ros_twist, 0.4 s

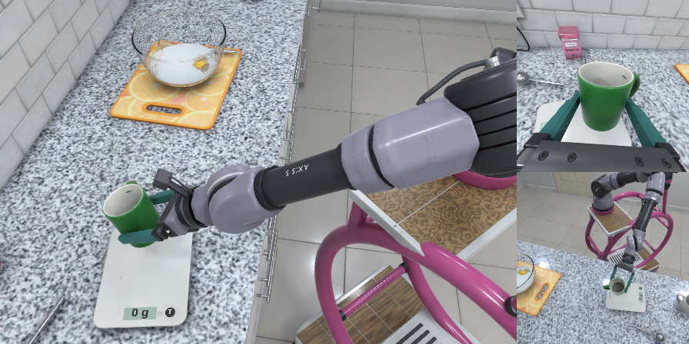R 485 581 123, 67 49 -56, 59 -80 0, 78. Camera -53 689 816, 54 -39 -75, -59 -81 -1

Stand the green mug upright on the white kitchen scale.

twist: {linear: {x: -0.063, y: 0.031, z: -0.079}, angular: {x: 0.38, y: -0.48, z: 0.19}}
gripper: {position: 0.067}
